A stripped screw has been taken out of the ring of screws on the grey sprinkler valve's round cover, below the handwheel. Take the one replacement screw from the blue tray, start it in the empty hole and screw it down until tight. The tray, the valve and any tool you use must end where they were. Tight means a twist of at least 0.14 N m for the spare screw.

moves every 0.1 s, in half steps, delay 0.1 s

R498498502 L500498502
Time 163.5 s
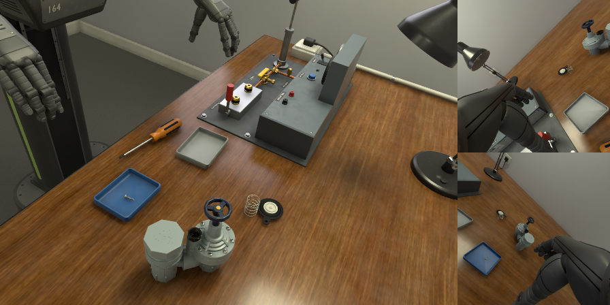C542 R437575353500600500588500453081t513490603i518589604m503590605r489590602l476588586e342540355 L499582429500600500412500547081t513510603i518411604m503410605r489410602l476412586e493516512

R504506498502506494500 L501508490492500503500
R514516493505518484500 L504522470479500511500
R523528485510528475500 L507536452467500518500
R529534482510532469500 L510542441461502521500
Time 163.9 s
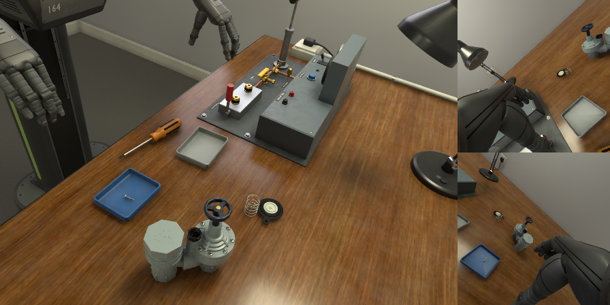C542 R439577352504600502586497449081t513490603i518589604m503590605r489590602l476588586e341540355 L499584426497600494412500547081t513510603i518411604m503410605r489410602l476412586e494518512

R529536480510534469500 L510544435459502521500
R529536482510534467500 L508546432459500521500
R529536482512536467500 L509546430459500521500e523572483
R529536482512536467500 L509548430459500519500e519572479
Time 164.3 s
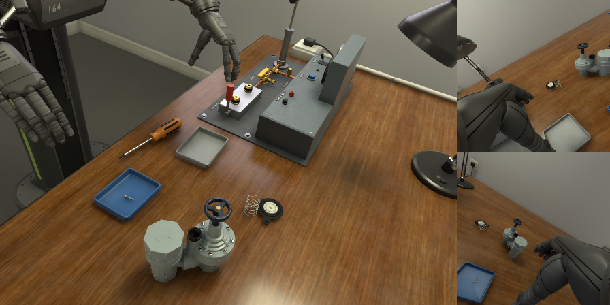C542 R444583348523597505573487433081t513490603i518589604m503590605r489590602l476588586e341540355 L501591415485595473412500547081t513510603i518411604m503410605r489410602l476412586e499528511

R529536482512536469500 L509548430459500519500
R531536484510534469500 L509548430461500520500
R531536484510534467500 L509548428461500520500
R531536484510534467500 L511550429463500518500
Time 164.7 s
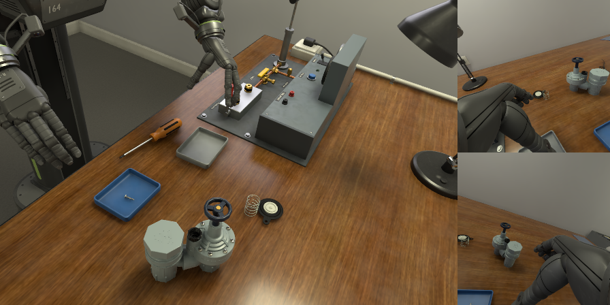C542 R450589345540591506555481419081t513490603i518589604m503590605r489590602l476588586e343546353 L502598402475585454412500548081t513510603i518411604m503410605r489410602l476412586e502540507

R531538484510536467500 L511550429463500518500
R531538484512536467500 L511548429463500518500
R531538482512536467500 L511548429463500520500
R531538482512536467500 L511548429463500520500
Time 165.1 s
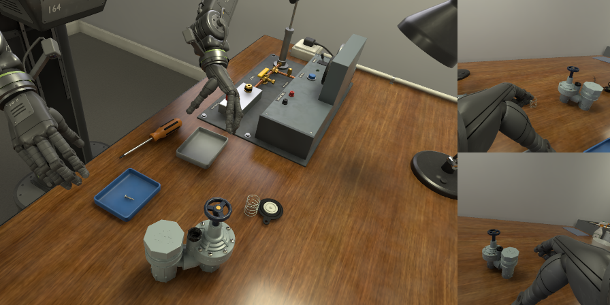C542 R456595342557582502534478409081t513490603i518589604m503590605r489590602l476588586e347555351 L503606390467571438412501548081t513510603i518411604m503410605r489410602l476412586e502555502

R531538484510536469500 L513548429463500522500
R531538484510536469500 L513548427463500522500
R531538486510536469500 L512540443469500518500
R531538484510536467500 L506524464
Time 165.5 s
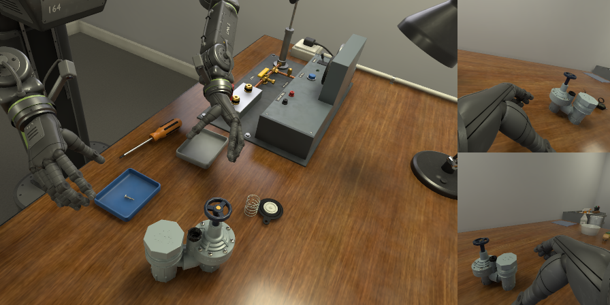C542 R461601338570571494512480403081t513490603i518589604m503590605r489590602l476588586e353567350 L505613377459553426413500549081t513510603i518411604m503410605r489410602l476412586e499571495

R533538484510536467500 L503510486490500505500
R533538486512536467500
R533538486512534467500
R533538486512534469500
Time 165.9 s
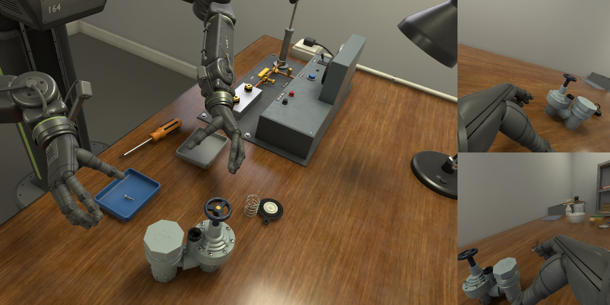C542 R467607335580558483489487402081t513490603i518589604m503590605r489590602l476588586e360582352 L506615374457547423413500549081t513510603i518411604m503410605r489410602l476412586e496578492

R533538484510536469500e555594542
R535538484510536469500e559600554
R527532490508530474500e549584551
R516520495505518484500e532552536
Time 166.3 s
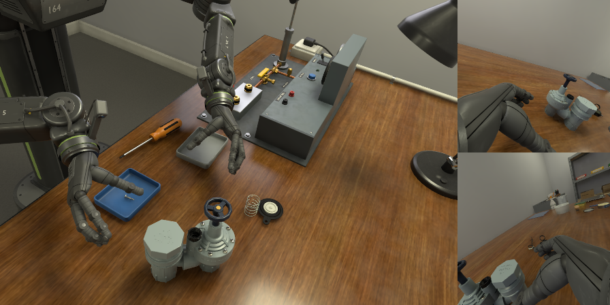C542 R473613332585544471469497405081t513490603i518589604m503590605r489590602l476588586e368596358 L506615374457547423413500549081t513510603i518411604m503410605r489410602l476412586e496578492

hold
hold
hold
hold
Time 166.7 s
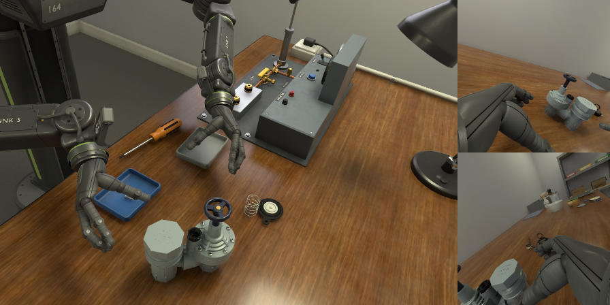C542 R474615331585541467463500407081t513490603i518589604m503590605r489590602l476588586e372602363 L506615374457547423413500549081t513510603i518411604m503410605r489410602l476412586e495578492

hold
hold
R498496504 L498496504
R498494504 L498496506
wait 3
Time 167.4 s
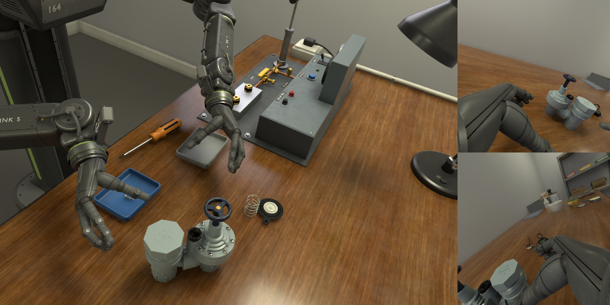C542 R474614331585541467463500407081t513490603i518589604m503590605r489590602l476588586e371602363 L506615374457547423413500549081t513510603i518411604m503410605r489410602l476412586e496578492

R504500502
R522510493e525524518
R545520483e548542535
R560528478e563550544
R562530478
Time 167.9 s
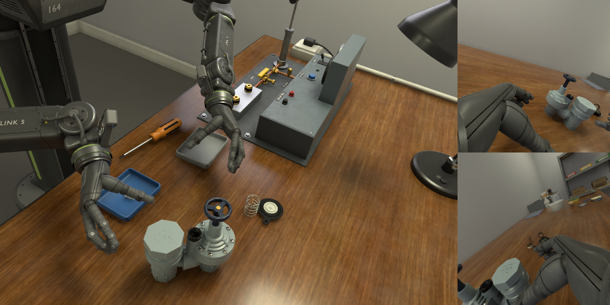C542 R477616330585541467463500407081t513490603i518589604m503590605r489590602l476588586e374605365 L506615374457547423413500549081t513510603i518411604m503410605r489410602l476412586e496578492

R553528481
R545522483
R537516486
R529512490
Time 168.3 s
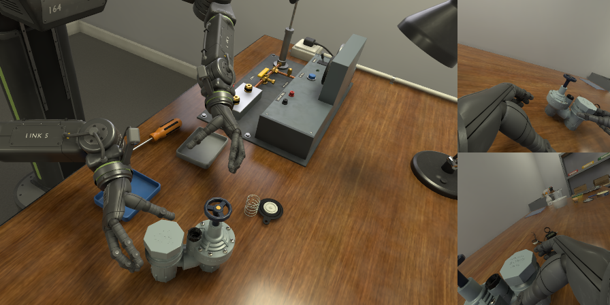C542 R487620326585541467464500407081t513490603i518589604m503590605r489590602l476588586e384610370 L506615374457547423413500549081t513510603i518411604m503410605r489410602l476412586e496578492

R518506495
hold
hold
R500500502
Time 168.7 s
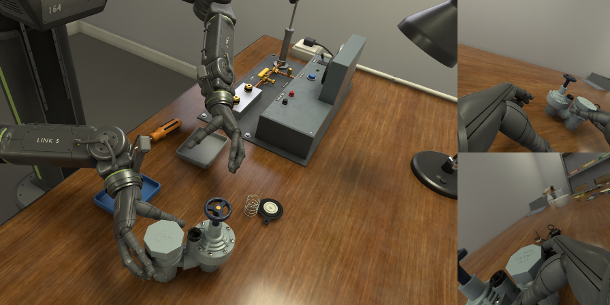C542 R491622325585541467463500407081t513490603i518589604m503590605r489590602l476588586e388610371 L506615374457547423413500549081t513510603i518411604m503410605r489410602l476412586e496578492

Rt500502501i500498501m500497500r500497500l500498501
Rt500505501i500495501m500495500r500495500l500497502
Rt500504501m500495500r500495500
Rt500505500i500495500m500495500r500495500
Rt500506500i500495500m500495500r500495500l500497502
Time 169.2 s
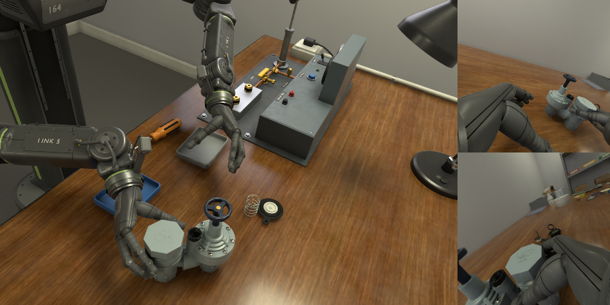C542 R491622325585541467463500407079t513494604i518584605m503585605r490585602l476585587e388610371 L506615374457547423413500549081t513510603i518411604m503410605r489410602l476412586e496578492

Ri500495500m500495500r500495500l500496502
Rt500506500i500495500m500495500r500495500
Rt500506500i500495500m500495500r500495500l501497501
Rt500506500i500495500m500495500r500495500l501497501
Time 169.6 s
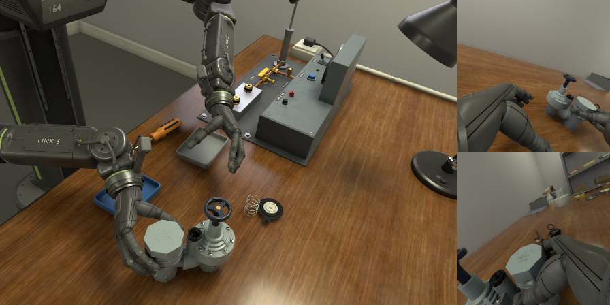C542 R491622325585541467463500407067t513500604i518579605m503580605r490580602l476582589e388610371 L506615374457547423413500549081t513510603i518411604m503410605r489410602l476412586e496578492

Rt500506500i500495500m500495500r500495500
Rt500506500i500495500m500495500r500495500l500496502
Rt500505500i500500501m500495500r500495500l500491502
Rt500507500i500496500m500499500r500495500
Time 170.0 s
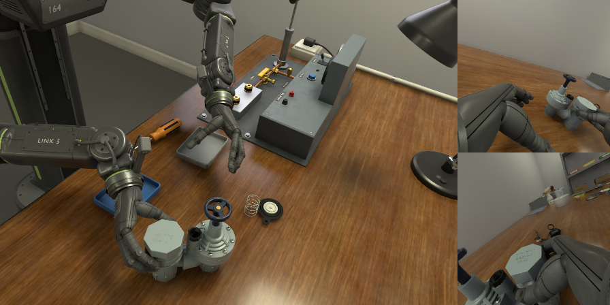C542 R491622324585541467463500407057t513505604i518574605m503575605r490574602l477579590e388610371 L506615374457547423413500549081t513510603i518411604m503410605r489410602l476412586e496578492

Rt501522498i500488500m500495500
Rt502535493i500480498m500491499
Rt503538490i499479497m500489498
Rt503537490i499478497m500487498r500499500l500499500
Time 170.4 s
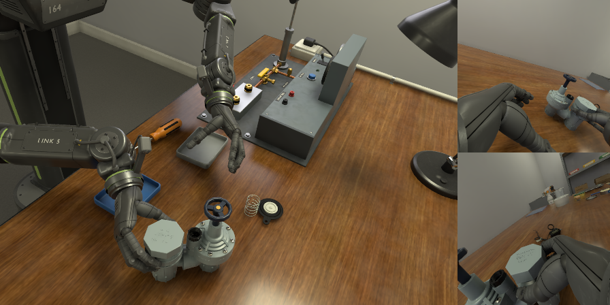C542 R491622325585541467463500407054t513508605i518574606m503574605r490569602l477570592e388610371 L506615374457547423413500549081t513510603i518411604m503410605r489410602l476412586e496578492

Rt503537490i499477497
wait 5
R498498500
hold
hold
R500496502500494500500
R502494504500486498500
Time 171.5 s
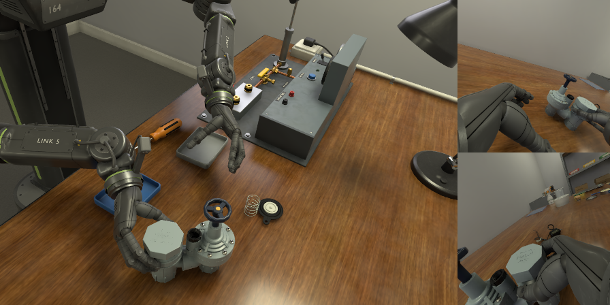C542 R491622324585541467464500407053t513509605i517574605m503574605r490569602l477569592e388610371 L506615374457547423413500549081t513510603i518411604m503410605r489410602l476412586e496578492

R501492508500474498500
R503492512500466500500r500495499
R503494514500458500500e462470467
R505494516500454500500e462464463
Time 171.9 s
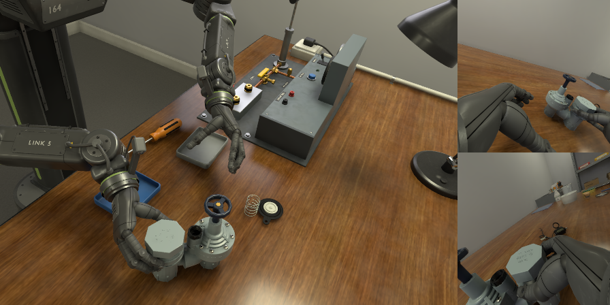C542 R491622325588541476474500403053t512509605i517574605m503575605r489568602l477569592e384609369 L506615374457547423413500549081t513510603i518411604m503410605r489410602l476412586e496578492

R505496514500452500500e464460462
R505496516500452500500e470458464
R505496514500452500500e476454462
R505494516500450500500
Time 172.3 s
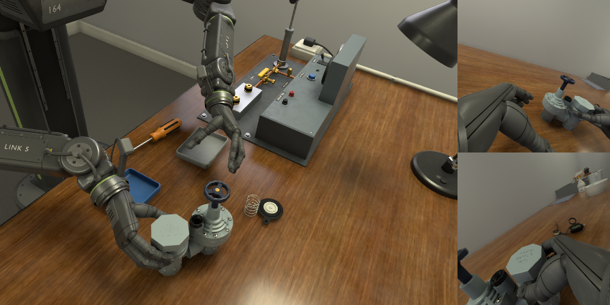C542 R493622328591541499499500400053t512509605i517574605m503574605r489568602l477569592e378603363 L506615374457547423413500549081t513510603i518411604m503410605r489410602l476412586e496578492

R507494516500450500500
R507494514500450500500
R507496514500452500500
R507496514500452500500
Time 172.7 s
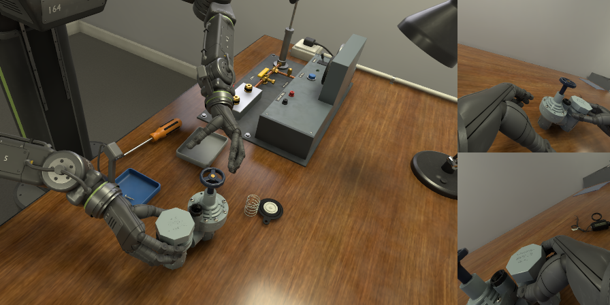C542 R494622332588541524527500404053t512509605i517574605m503574605r489568602l477569592e376595357 L506615374457547423413500549081t513510603i518411604m503410605r489410602l476412586e496578492

R507496514500452500500
R505496512500452500500
R503494510500454500500
R503494508500454500500
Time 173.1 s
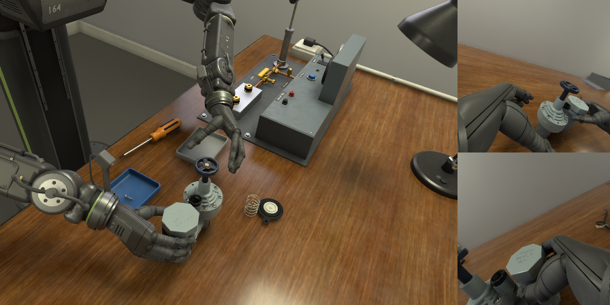C542 R496622335578540547552500414053t512509605i517574605m503574605r489567602l477569592e380582351 L506615374457547423413500549081t513510603i518411604m503410605r489410602l476412586e496578492

R505494510500452500500
R507494512498452502500
R509496517498452502500
R509498517498456502500
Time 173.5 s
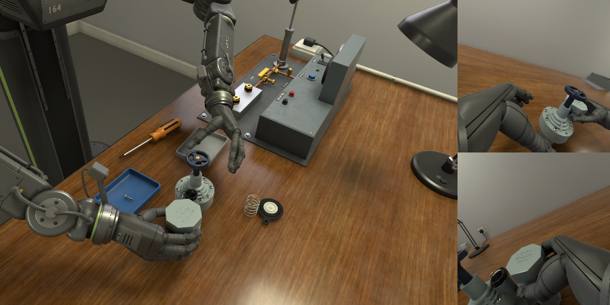C542 R497622337564540566572499431053t512509605i517574605m503574605r489567602l477569592e390571348 L506615374457547423413500549081t513510603i518411604m503410605r489410602l476412586e496578492

R507500514500462502500
R505502512500470502500
hold
R499500508
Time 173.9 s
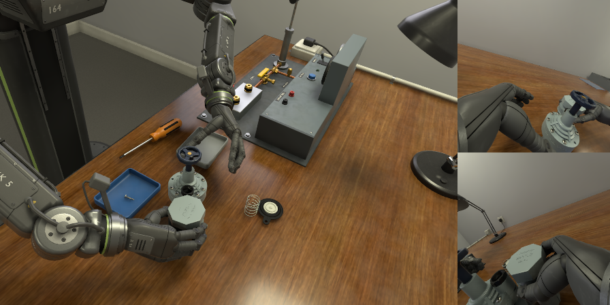C542 R498622339547541578586500448053t512509605i517574605m503574605r489567602l477569592e401571351 L506615374457547423413500549081t513510603i518411604m503410605r489410602l476412586e496578492

hold
hold
hold
hold
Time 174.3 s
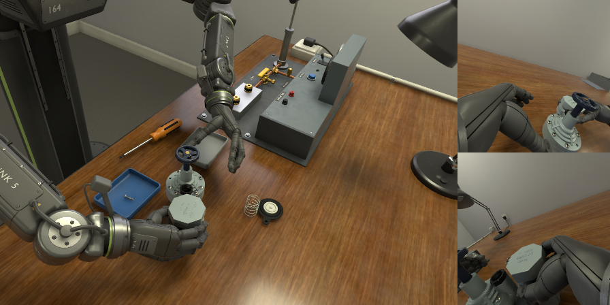C542 R497622340544541580588500452053t512509605i517574605m503574605r489567602l477569592e402572352 L506615374457547423413500549081t513510603i518411604m503410605r489410602l476412586e496578492

Rt502520497i500488499m500493499r500498500
Rt499500500i499500500m499500500r500501500
Rt500499500i500501500m500501500l500501500
Rt500499500i500502500m500502500r500502500l500502500
Rt500499500i500502500m500503500r500503500l500503500
Rt500499500i500503500m500503500r500504500l500504500
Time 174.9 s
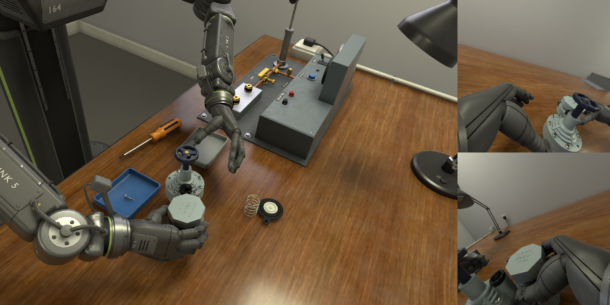C542 R497622340544541580587500452058t513506605i517575605m503576605r489568602l477570592e403572352 L506615374457547423413500549081t513510603i518411604m503410605r489410602l476412586e496578492

Rt500490499i500508500m500508500r500510500l500508498
Rt500488499i500511499m500511500r500514500l500511496
Rt500490500i500508500m500508500
Rt500496500i500502500m501502500l500505498
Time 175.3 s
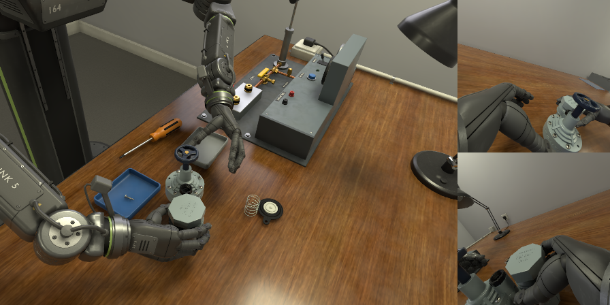C542 R498622340544541580587500452073t513498604i517583605m503583605r489578602l477578590e403572352 L506615374457547423413500549081t513510603i518411604m503410605r489410602l476412586e496578492

Ri501498501m501498500r500502500
Ri501497500m500497500l500501500
R494494496t500501500m500498500
R489488485i500499500
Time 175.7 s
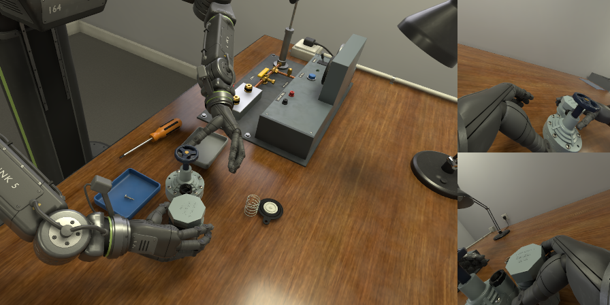C542 R498622340544541580587500452078t513494604i518584606m504585605r489584602l477583588e402572352 L506615374457547423413500549081t513510603i518411604m503410605r489410602l476412586e496578492

R482478473
R474470468500498500500
R470462464
R466456464
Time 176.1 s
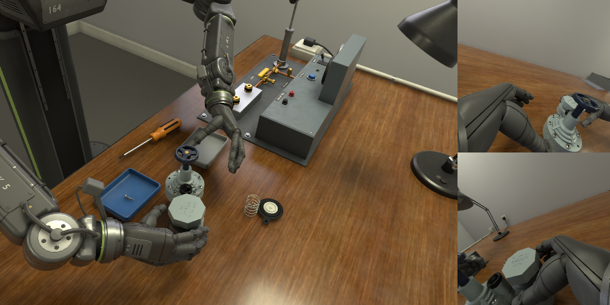C542 R495620336544541580587500452076t513495604i518584605m503584605r489584602l477583588e402571351 L506615374457547423413500549081t513510603i518411604m503410605r489410602l476412586e496578492

R470458470
R479470481
hold
hold
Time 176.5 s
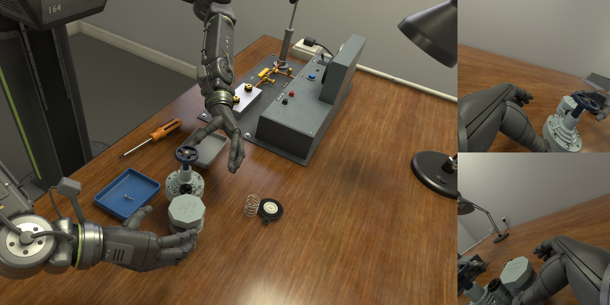C542 R491614330544541580588500452076t513495604i518584605m503584605r489584602l477583588e399568350 L506615374457547423413500549081t513510603i518411604m503410605r489410602l476412586e496578492

hold
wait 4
R500496506
hold
hold
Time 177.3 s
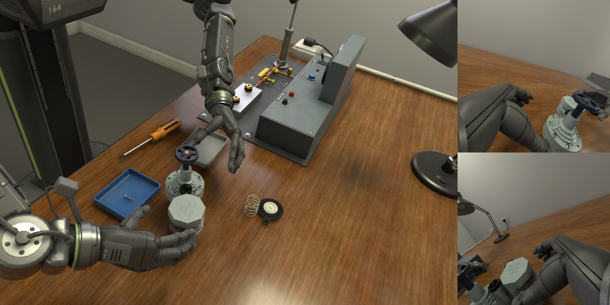C542 R491613330544541580588500452076t513495604i518584605m503584605r489584602l477583588e399567350 L506615374457547423413500549081t513510603i518411604m503410605r489410602l476412586e496578492

R498498504
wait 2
Rm500499500
Rt500498500i498502500m500488499r500493501l500499500
Rt500496499i497504499m500465486r500474495l501483504
Rt500495499i496504498m501456467r502452474l505459495
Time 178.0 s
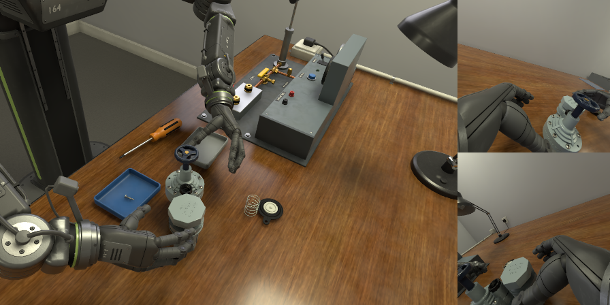C542 R490614330544541580588500452076t513495604i518584605m503581605r489583602l477583589e399567350 L506615374457547423413500549081t513510603i518411604m503410605r489410602l476412586e496578492

Rt500496499i496503499m502467461r502458459l506452473
Ri498503499m502485470r502476462l503467460
Rr501494478l500491467
Rm500499495l499501483
